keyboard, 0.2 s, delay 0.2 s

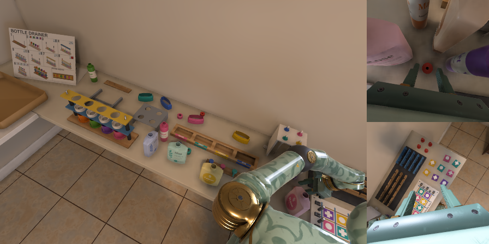R 895 569 155, 39 91 13, 32 0 -95, 63. L 613 867 410, -42 89 20, 44 0 90, 43. Base. Camera 902, 6 74 67, 100 -8 0

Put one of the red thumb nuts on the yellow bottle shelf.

L> f1 s1
